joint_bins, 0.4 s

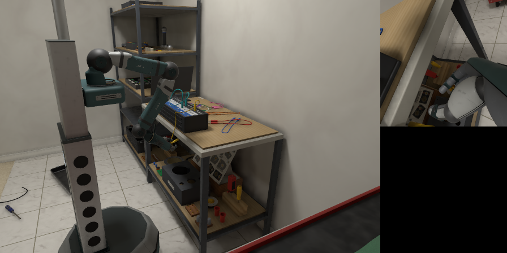R joints 7 94 122 -90 109, 419 -18 729, 82 47 -32, 24 -79 -56, 16, tips 15 25 125, 15 68 126, 6 44 75. Torso joints 735. Base. Camera -190 -1230 1339, 48 80 -35, 86 -51 0

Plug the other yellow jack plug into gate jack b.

107 125 131 132 140 44 128 128 128 128 128 128 128 128 128 128 128 128 128
